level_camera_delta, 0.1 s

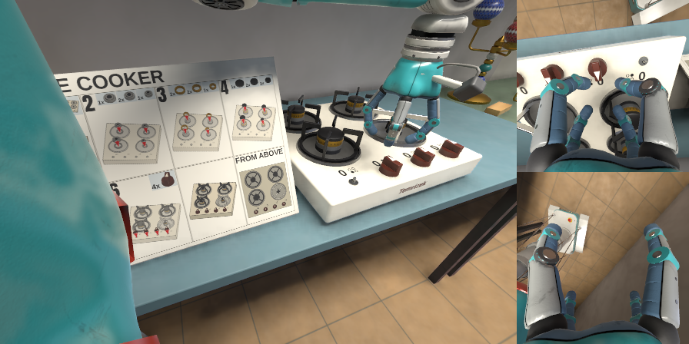R 407 -8 -234, 0 100 1, 15 1 -99, 126, tips 0 -73 123, 72 0 123, 0 72 123, -72 0 123. L 246 197 371, 0 100 0, -52 0 -86, 47, tips 0 30 122, 30 0 123, 0 -30 123, -30 0 122. Base. Head 52 38. Camera 339, 0 61 79, 100 0 0

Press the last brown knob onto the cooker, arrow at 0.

R500500500 L467489536500484500502t500500500i501500500m500499500r499500500 B500500500 E499500
